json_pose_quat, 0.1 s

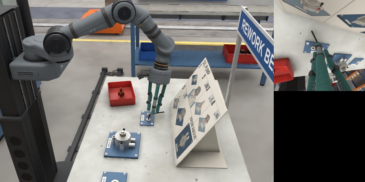R 576 -63 51, -14 -22 -97, 87 -50 -1, 32. Camera 599 -1120 794, -8 85 -52, 100 9 -1
{"arm": {"position": [0.576, -0.063, 0.051], "rotation": [0.063, 0.858, 0.496, -0.115], "gripper": 0.032}}

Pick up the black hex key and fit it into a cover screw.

{"arm": {"position": [0.579, -0.066, 0.047], "rotation": [0.080, 0.893, 0.428, -0.116]}}
